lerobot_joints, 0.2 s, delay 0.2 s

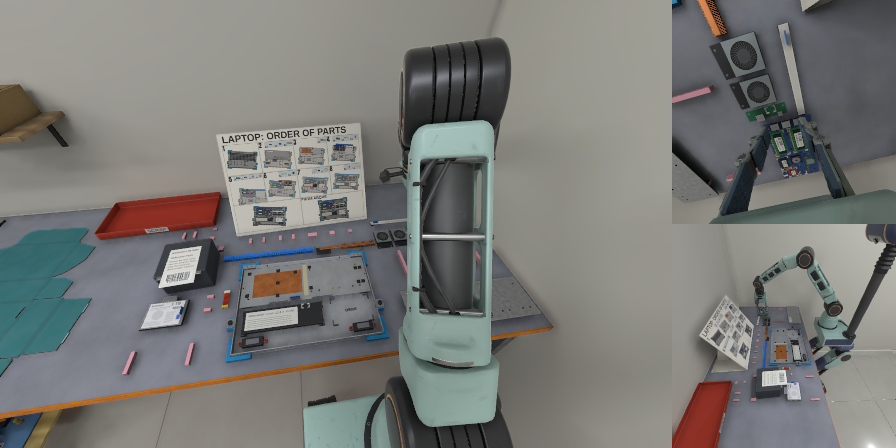R joints 4 34 -15 92 -8 51 -102, 544 -210 858, 0 -26 -97, 100 0 0, 50. Torso joints 243. Base. Camera 2 123 1383, 71 -10 -69, -14 -99 0
{"j1.pos": 4.4, "j2.pos": 34.0, "j3.pos": -14.9, "j4.pos": 91.6, "j5.pos": -7.6, "j6.pos": 51.4, "j7.pos": -102.1, "grip.pos": 36, "t1.pos": 242.7, "forward.pos": 0.0, "left.pos": 0.0, "turn_left.pos": 0.0}

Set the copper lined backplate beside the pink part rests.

{"j1.pos": 0.0, "j2.pos": 25.4, "j3.pos": -13.7, "j4.pos": 102.4, "j5.pos": -7.7, "j6.pos": 50.5, "j7.pos": -97.7, "grip.pos": 7, "t1.pos": 242.7, "forward.pos": -0.2, "left.pos": 0.0, "turn_left.pos": 0.0}
